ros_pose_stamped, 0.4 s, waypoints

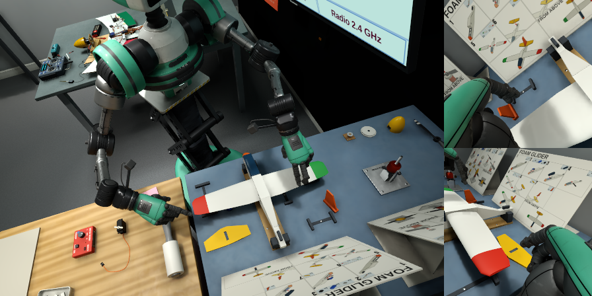R 451 -356 117, 12 54 -83, 96 13 23, 71, tips 15 -12 123, 16 104 124, 6 44 75, -10 40 66, -22 39 59. L 644 -9 140, 2 8 -100, -91 42 1, 94, tips 15 8 124, 24 -102 126, 6 -101 125, -10 -40 66, -21 -39 59. Base. Camera 866 -405 861, -51 33 -79, 69 71 -14
right_pose: {position: {x: 0.4507, y: -0.3556, z: 0.1167}, orientation: {x: -0.607, y: -0.741, z: -0.259, w: 0.128}}
right_gripper: {position: 0.0710}
right_thumb: {thumb_x: 0.0147, thumb_y: -0.0123, thumb_z: 0.1229}
right_index: {index_x: 0.0155, index_y: 0.1036, index_z: 0.1245}
right_middle: {middle_x: 0.0064, middle_y: 0.0438, middle_z: 0.0747}
right_ring: {ring_x: -0.0100, ring_y: 0.0401, ring_z: 0.0658}
right_little: {little_x: -0.0215, little_y: 0.0389, little_z: 0.0594}
left_pose: {position: {x: 0.6445, y: -0.0092, z: 0.1402}, orientation: {x: -0.538, y: 0.842, z: 0.027, w: 0.032}}
left_gripper: {position: 0.0942}
left_thumb: {thumb_x: 0.0150, thumb_y: 0.0079, thumb_z: 0.1243}
left_index: {index_x: 0.0237, index_y: -0.1017, index_z: 0.1257}
left_middle: {middle_x: 0.0064, middle_y: -0.1010, middle_z: 0.1253}
left_ring: {ring_x: -0.0097, ring_y: -0.0400, ring_z: 0.0660}
left_little: {little_x: -0.0209, little_y: -0.0388, little_z: 0.0593}
base: {forward: 0.0000, left: 0.0000, turn_left: 0.000}

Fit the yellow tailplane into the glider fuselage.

right_pose: {position: {x: 0.4867, y: -0.3533, z: 0.1171}, orientation: {x: -0.634, y: -0.717, z: -0.257, w: 0.132}}
right_gripper: {position: 0.0509}
right_thumb: {thumb_x: 0.0148, thumb_y: 0.0036, thumb_z: 0.1247}
right_index: {index_x: 0.0149, index_y: 0.0918, index_z: 0.1257}
right_middle: {middle_x: 0.0065, middle_y: 0.0439, middle_z: 0.0747}
right_ring: {ring_x: -0.0100, ring_y: 0.0401, ring_z: 0.0657}
right_little: {little_x: -0.0213, little_y: 0.0389, little_z: 0.0594}
left_gripper: {position: 0.0941}
left_thumb: {thumb_x: 0.0151, thumb_y: 0.0071, thumb_z: 0.1244}
left_index: {index_x: 0.0236, index_y: -0.1017, index_z: 0.1258}
left_middle: {middle_x: 0.0063, middle_y: -0.1005, middle_z: 0.1253}
left_ring: {ring_x: -0.0097, ring_y: -0.0400, ring_z: 0.0655}
left_little: {little_x: -0.0206, little_y: -0.0388, little_z: 0.0594}
base: {forward: 0.0001, left: 0.0001, turn_left: 0.000}
